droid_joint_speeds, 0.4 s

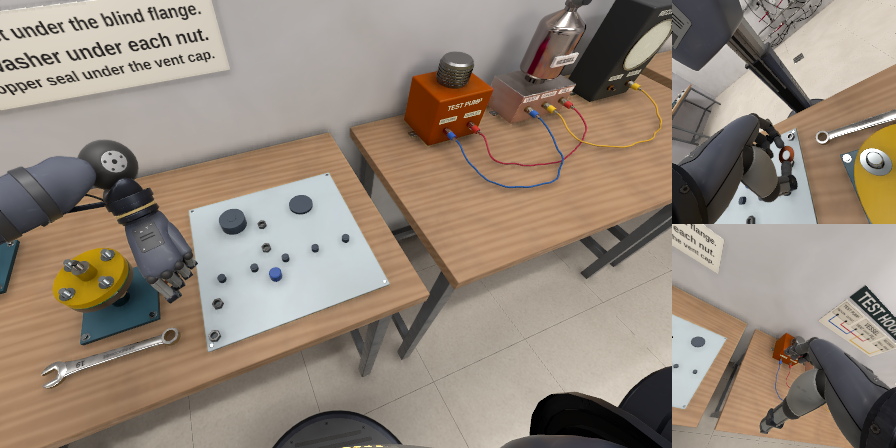R joints 132 59 -86 101 -86 98 -138, 479 -292 508, 0 0 -100, 100 0 0, 96, tips 15 -12 123, 21 106 124, 4 106 125, -13 107 122, -28 104 102. L joints 76 49 -89 93 115 -95 -112, 424 228 96, 0 -1 -100, 91 41 0, 12, tips 17 -28 107, 18 -65 108, 7 -44 64, -10 -42 58, -22 -41 52. Torso joints 745. Camera 124 -13 602, 60 -10 -79, -17 -99 0

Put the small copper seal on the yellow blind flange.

[0.00, 0.00, 0.00, -0.01, 0.00, 0.00, 0.00, 0.00, 0.000, 0.000, 0.000, 0.000, 0.000, 0.000, 0.000, 0.000, 0.000, 0.000, 0.000, 0.000, 0.000, 0.000, 0.000, 0.21, 0.25, 0.04, -0.33, 0.05, -0.44, -0.44, 1.00, 0.000, 0.000, 0.000, 0.000, 0.000, 0.000, 0.000, 0.000, 0.000, 0.000, 0.000, 0.000, 0.000, 0.000, 0.000, -0.003]
